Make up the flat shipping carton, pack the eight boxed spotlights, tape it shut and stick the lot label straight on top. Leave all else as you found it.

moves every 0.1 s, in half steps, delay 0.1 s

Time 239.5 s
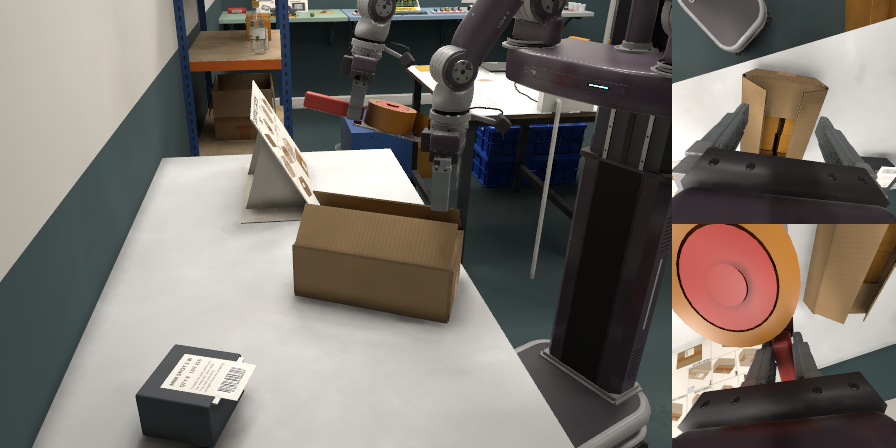C525 R503585567469594487493485401026e564478592 L549607502500600500467500406094e595498514

R386430447471500564500 L493528504
R399430453474498565500 L488552508
R417438468480492562500 L491556505
R433446481485482563500 L497550503500500500494
R449456486493472562500 L501542502
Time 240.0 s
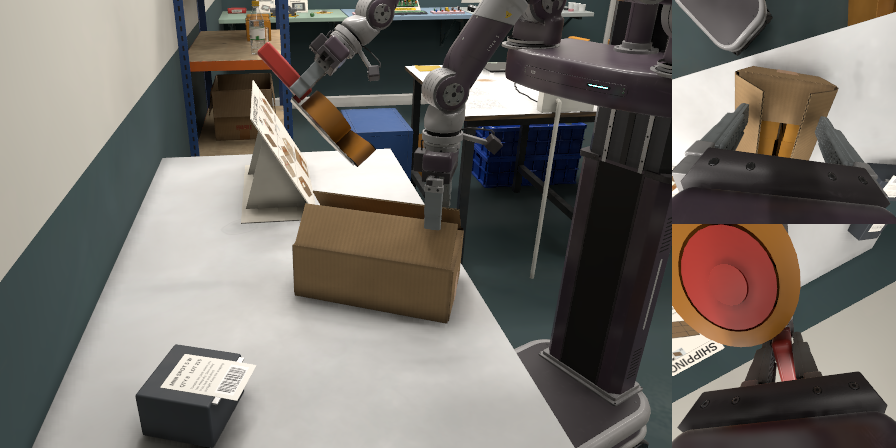C525 R477570558426560469512467406026e562481591 L546617503501600500467500406093e591506514

R464466489497464558500 L504538502500500503480
R470478478500458555500 L506540500
R474494464500452552500 L503538500500500500486
R480518443501446547500 L504542499
R490544424501442541500 L506540500
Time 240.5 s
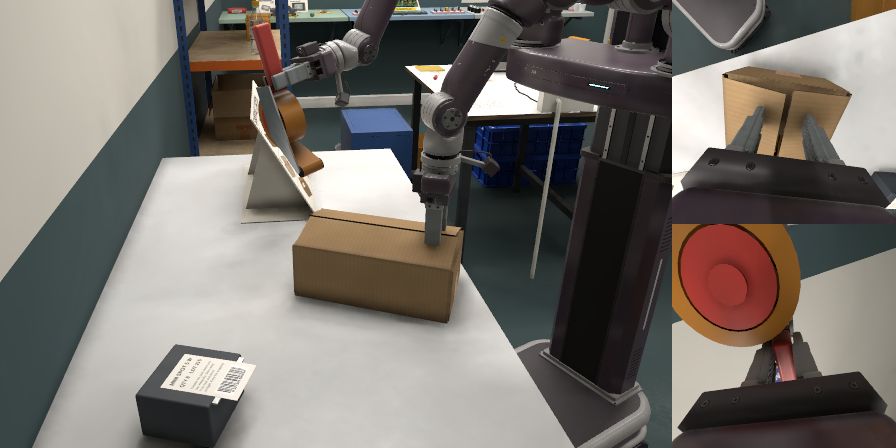C525 R466565551423517439559483421026e551497596 L546627503500600500467500406053e589515514

R507574413502444533500 L506528500
R523598414505446525500 L506516500
R537606426506452519500
R542608438505458515500
R534576460505472509500
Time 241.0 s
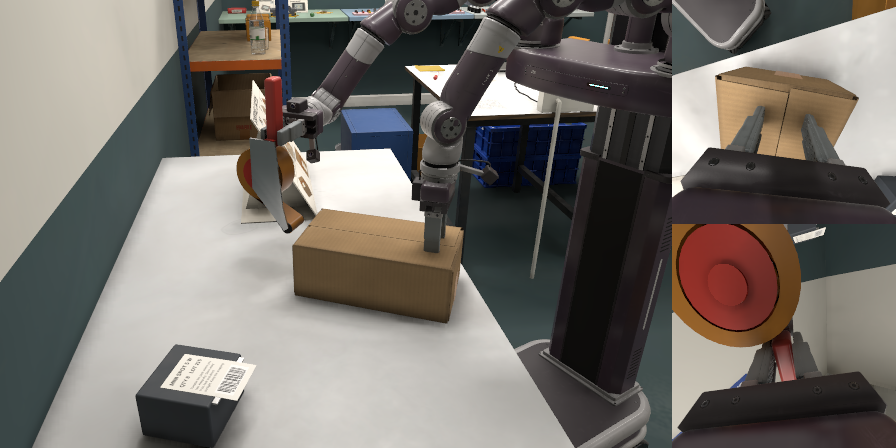C525 R469588529459502409591504460026e541535594 L546630503499600500467499406053e589519514

R518532484
hold
R504496499
hold
hold
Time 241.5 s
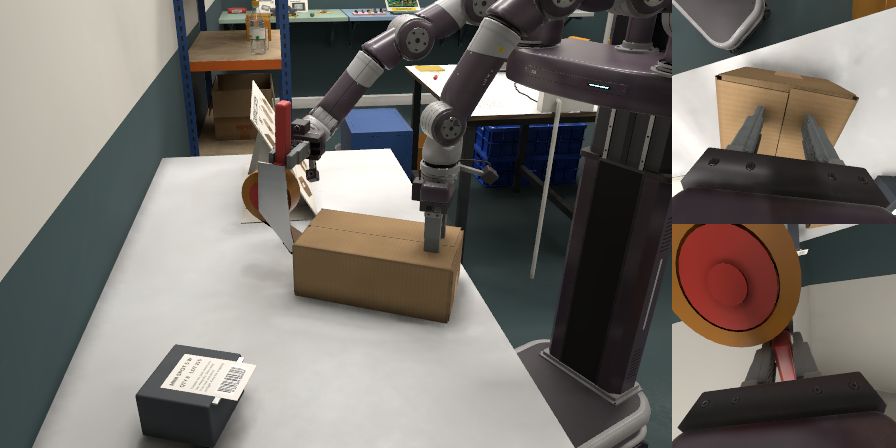C525 R472596526467504406594507467026e542549594 L546630503500600500467499406053e589519514

R513500494 L506512500
R532502488498500501500 L506514500
R542502485
R544500483
R536500487
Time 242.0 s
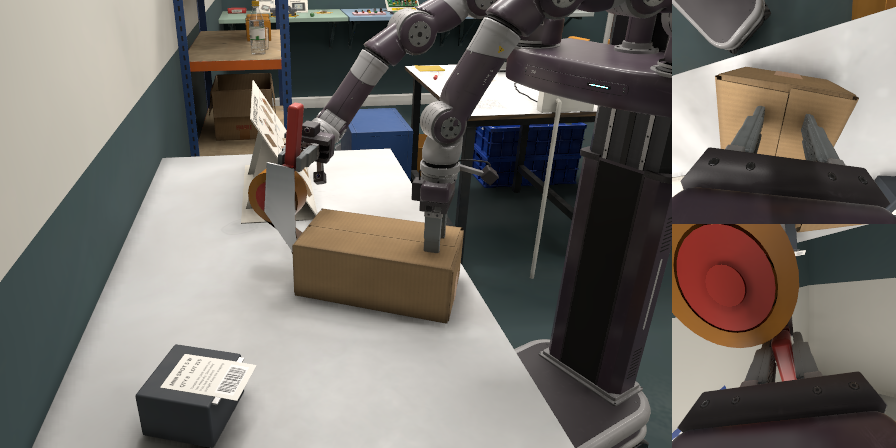C525 R478596524466503406594511466027e543546592 L546630503500600500467499406053e589519514

hold
hold
hold
R493500501
R481496506
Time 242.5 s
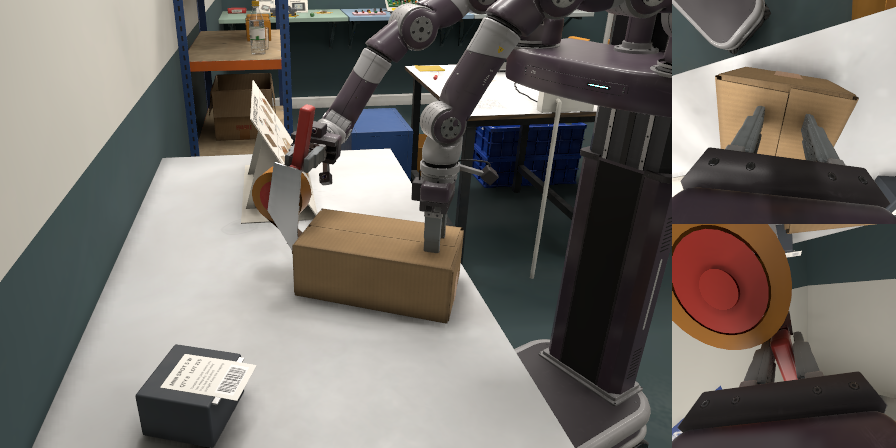C525 R480596523467503406594511467028e543543591 L546630503500600500467499406053e589519514

R488476505499500496500
R500458500
R506448495500500500500
R509450495
R515454493500498503500
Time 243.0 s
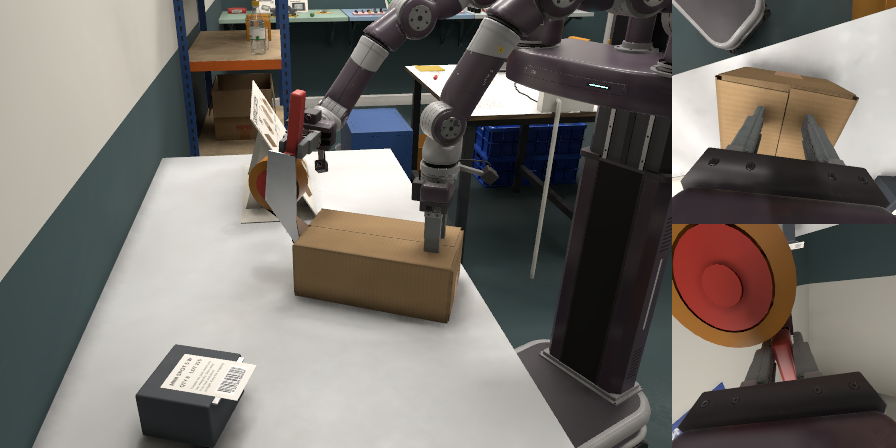C525 R478588524466503406594511467027e542538591 L546630503500600500467499406053e589519514

R523464490501498507500
R532478488501500507500
R539492485502500506500
R548502482501498504500
R555504479499498498500
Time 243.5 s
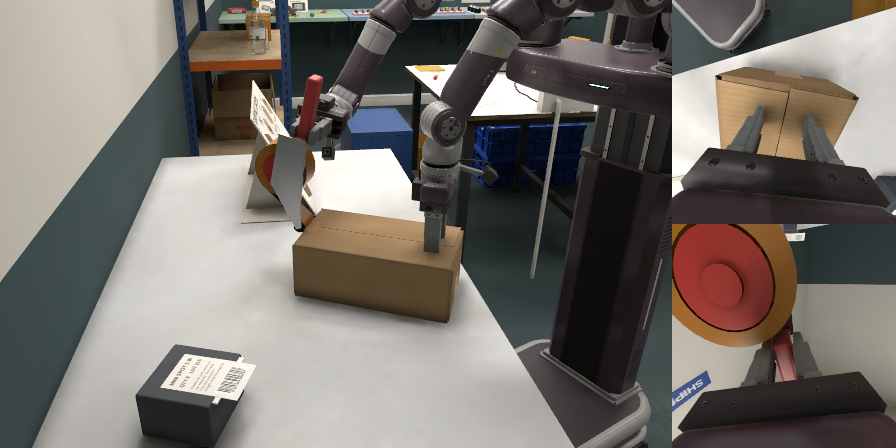C525 R484582522465503406592522467027e544527589 L546630503500600500467499406053e589519514

R560504478499498496500
R564504476
R567504477499498493500
R567510477499498493500
R560510478498498494500
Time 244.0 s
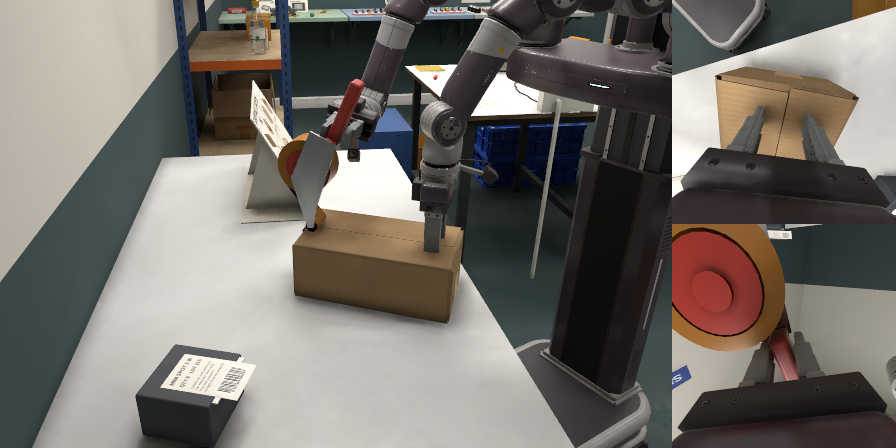C525 R500581516465502406591526467029e549521584 L546630503499600500467499406053e589519514

R558512479499498496500 L503510497502500499540
R547514484502498499500 L496486483503500503540
R532514488503498500500 L479464460504500507524
R526516491504498499500 L458464436506500516500
R526516493503500500500 L449482422508500522500
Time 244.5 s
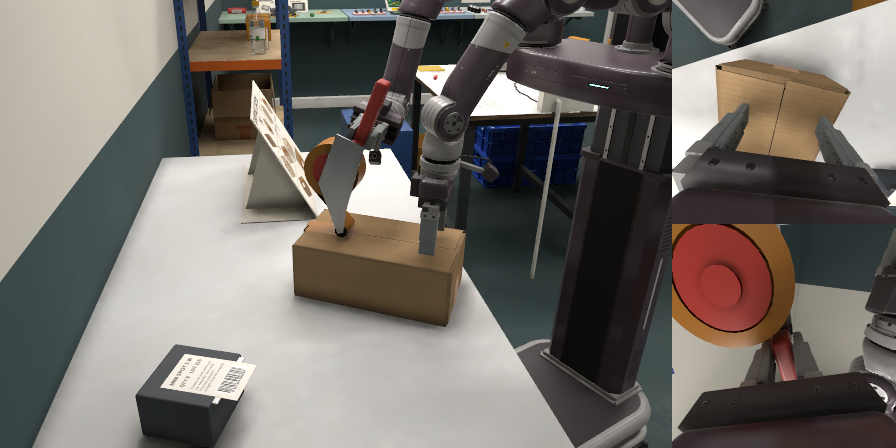C525 R510581512466502406590531468027e554518579 L543626498495600502467500406093e590517511

R527516495503500500500 L441492419509500526500
R527514495503498500500 L435494427509502529500
R527514495503498500500 L421500463512508535500
R529514494501500502500 L412506499514514538500
R543516489503500503500 L437524512511512528500
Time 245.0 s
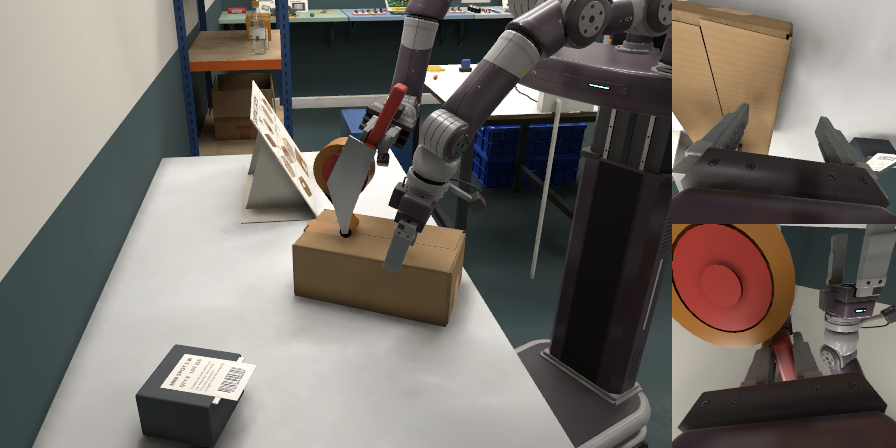C525 R516582510466502406587539469027e556517577 L524625482470595513463501407093e592528499

R561518485504498507500 L471536509505506515500
R575520480505498509500 L490526503
R581520475505498509500
R580520473506500510500 L498512501
R577520473505500512500
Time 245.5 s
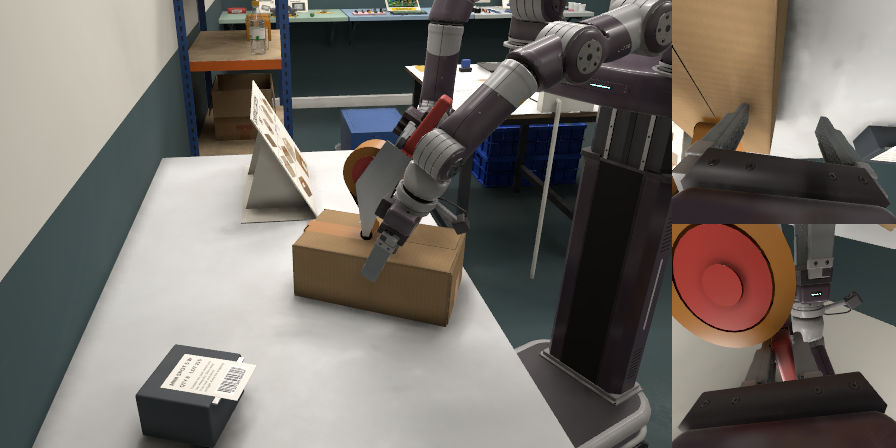C525 R533584504465502406580553471027e564517570 L518629483463591518458501409094e594542498

R578520475503498510500
R581520475505498509500 L498510501497498503500
R581520475505498509500e552514456
R578520475505498509500e554518456
R577522476504498507500
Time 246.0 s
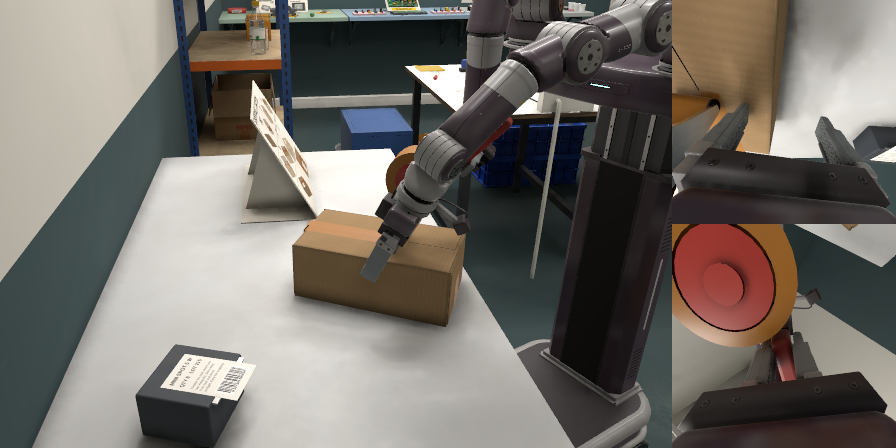C525 R554588497465502406570567475027e578519558 L518629483462591519459502409094e594542498

R578522475504498507500
R578522475504500507500
R578520478504500507500
R578520478504498507500
R575518477502498506500
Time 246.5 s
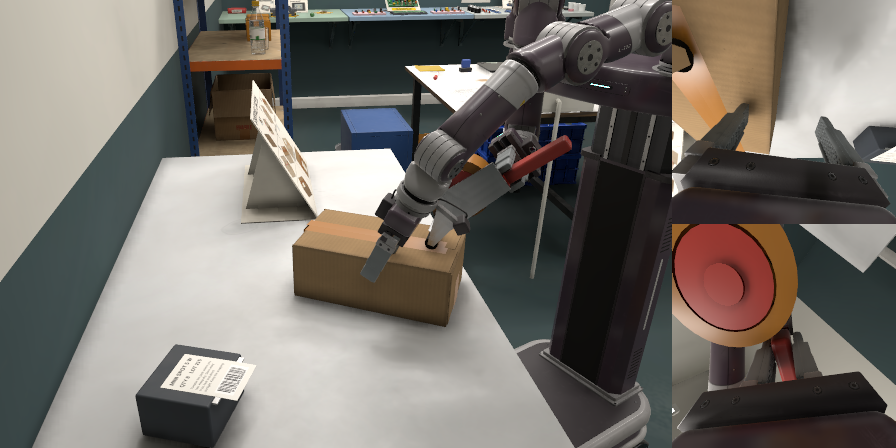C525 R575592489464502407559577479027e596523549 L518629483462591519459502409094e594542498

R570512477501498502500
R561508482
R536514490499500498500
R514522498500500503500
R504520499502498509500
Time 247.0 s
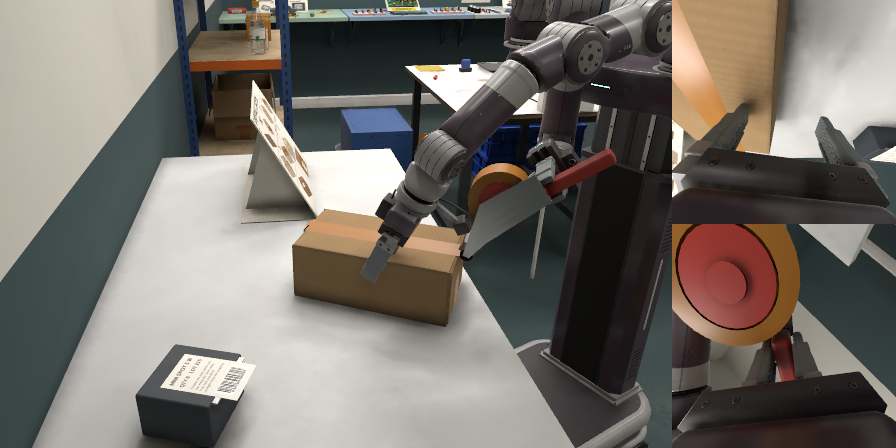C525 R589596484464502407557580480026e611527546 L518629483462591519459502409094e594542498

R501522502503500510500
R495524504505500512500
R490526506503500513500
R488532508505502515500 L498510501496500501500
R489538509
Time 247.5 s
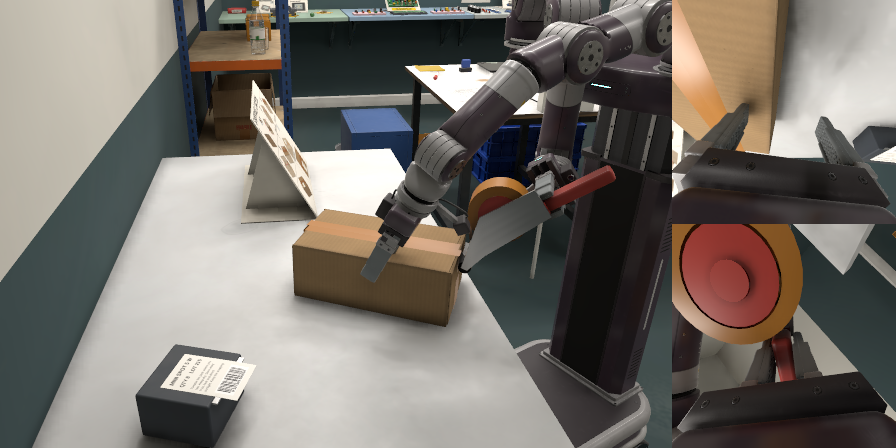C525 R589603484465501406552583481027e611534545 L518629483462590519459502409094e594542498

R491540508505500512500
R494538505505500512500
R494524505
hold
hold
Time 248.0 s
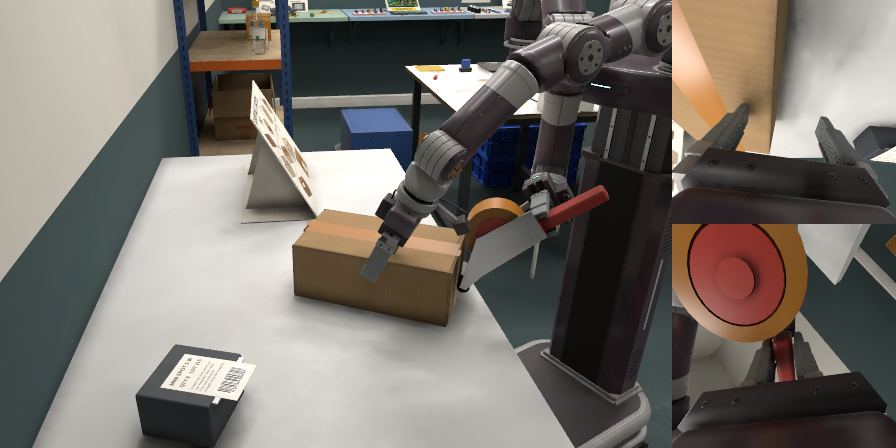C525 R589612484465501406551584483028e610544546 L518629483462590519459502409094e594542498

hold
R469474513495502488500
R446452520490502469500
R449454517491500471500
R462468514493502482500
R469478510494502490500
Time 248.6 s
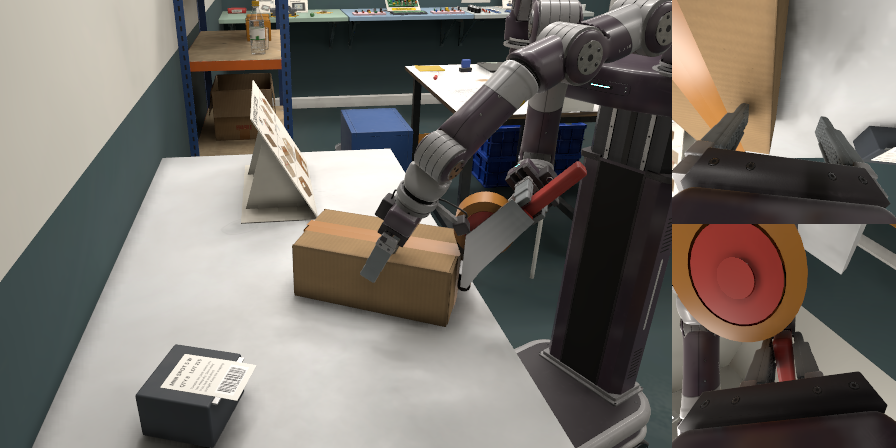C525 R581605487466503406567571478028e603536547 L518629483462591519459502409094e594542498

R474482509496502493500
R472486511498500491500
R474486512498500491500
R482478510497502490500 L498498501
R497472503495502488500 L503484500
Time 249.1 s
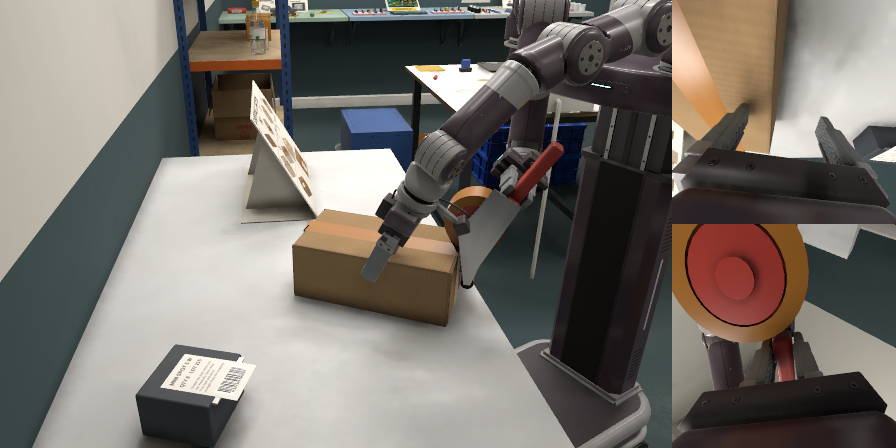C525 R576600489466503406577558474028e597531548 L518629483462590519459502409094e594542498

R517468496 L525466492493498492500
R535468491497500500500 L555452481490496482500
R536474493500500503500 L582456472488494474500
R525480495 L596468465487492469500
R517484496500498506500 L599476462487492466500
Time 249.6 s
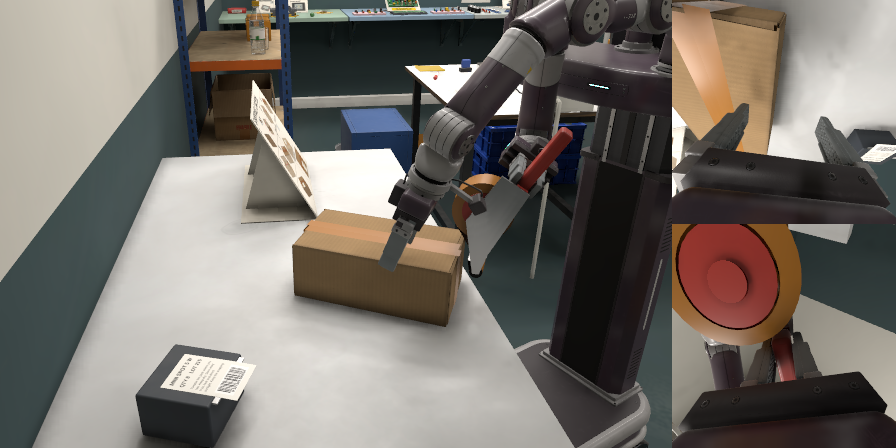C525 R581594488465503406580552472026e603524548 L530621478474596511462500407093e595521496

R513484497500498506500 L593478464487492466500
R510488499 L558484479492494478500
R504494502500500503500 L523492496497498490500
hold
hold
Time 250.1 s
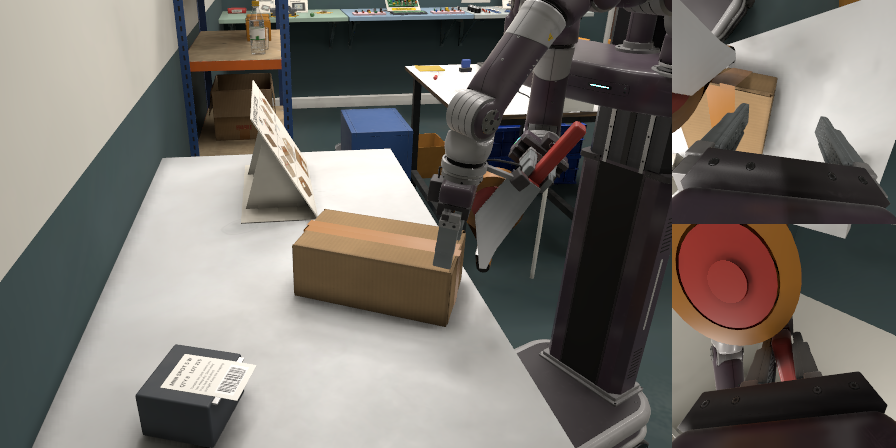C525 R583591486466502406579554473026e605522548 L546617472491600503467500406093e597514495

L501498502
hold
R501496504
L501498504
L500498506
hold
